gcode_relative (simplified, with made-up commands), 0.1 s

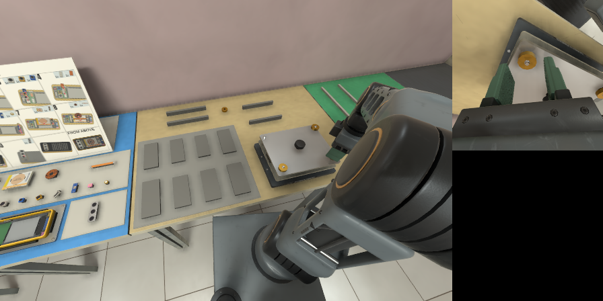R 305 -208 104, 0 0 -100, -74 67 0, 45. Base. Head -4 54. Camera 12 161 548, 58 -4 -81, -7 -100 0

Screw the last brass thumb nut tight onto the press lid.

G91 G1 X13.8 Y15.0 Z4.9 A0.0 B0.0 C4.3 S44.8
